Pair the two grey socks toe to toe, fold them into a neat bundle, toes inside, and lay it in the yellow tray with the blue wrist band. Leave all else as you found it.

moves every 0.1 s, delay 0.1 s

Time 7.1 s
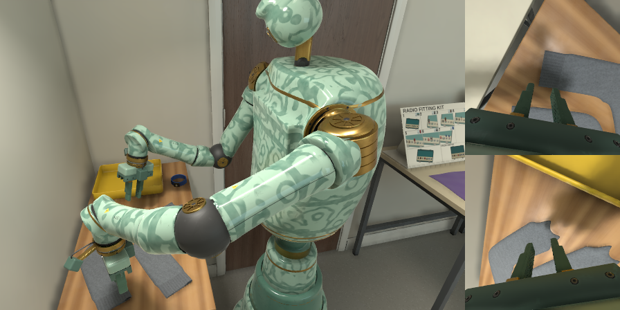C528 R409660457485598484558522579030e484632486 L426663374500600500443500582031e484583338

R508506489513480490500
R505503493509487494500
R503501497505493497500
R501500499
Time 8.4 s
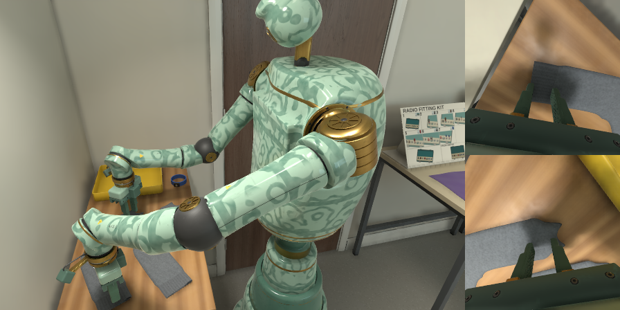C528 R407673452501600500535500594030e474623479 L420673374501600500441500581031e482590348

R499509500 L499509500
R500506501 L500506500500500500497
L500506500500500500496
L500506500500500500509
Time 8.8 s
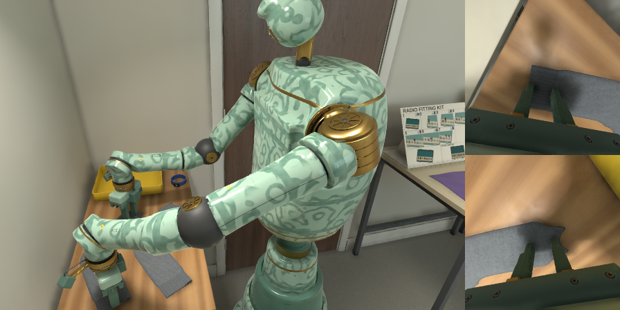C528 R407676451500600500534500594030e474623477 L419676374500600500441500581031e481593352

hold
hold
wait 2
R500504500500500500490 L500504500500500500490
R499503499500500500490 L499503501500500500490
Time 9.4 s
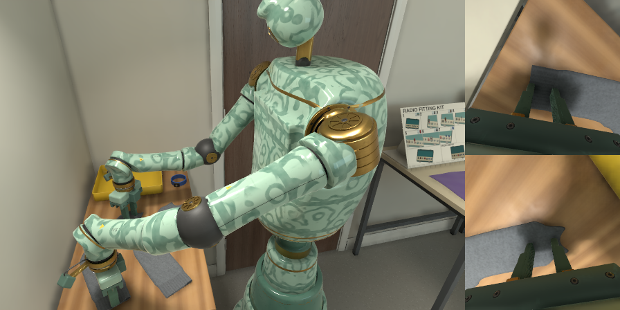C528 R407676451500600500534500594030e474623477 L419676374500600500441500581029e481593351

R499503499500500500490 L499502502500500500490
R500503498501500500490 L499502502500500500490
R500502498501500500494 L499502502501500500490
R500501499500500500495 L499501502501500500490
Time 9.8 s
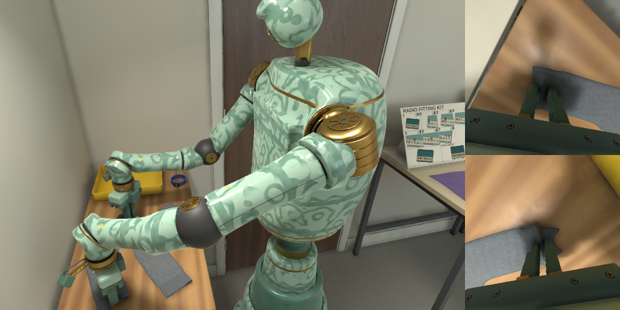C528 R406676451500600500534500594010e474623477 L419676375500600499441500581019e481593352

R501497500 L500497501500500501495
R502491500499500502500 L502491502499500502495
R506482502499499505500 L507482503499499505500
R512474504499499507500 L513474505499499506500
